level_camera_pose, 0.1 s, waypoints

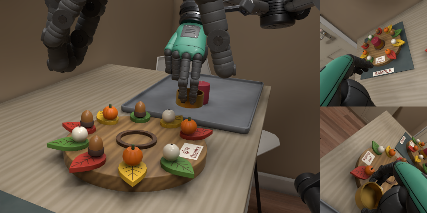R 74 194 667, 0 100 0, -24 0 -97, 49, tips 14 14 124, 23 77 125, 6 79 125, -10 41 57, -22 41 52. L -7 50 261, 0 100 0, 100 0 -7, 96, tips 15 12 123, 21 -106 124, 4 -106 125, -13 -107 122, -28 -104 102. Base. Camera 282, 2 32 95, 100 -6 0
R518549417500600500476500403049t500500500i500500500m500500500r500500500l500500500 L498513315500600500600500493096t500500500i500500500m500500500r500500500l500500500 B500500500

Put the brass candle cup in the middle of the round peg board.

R513547411500600500467500405034t502518497i499491499m500491498r500500501l500501498 L498512316500600500600500493096
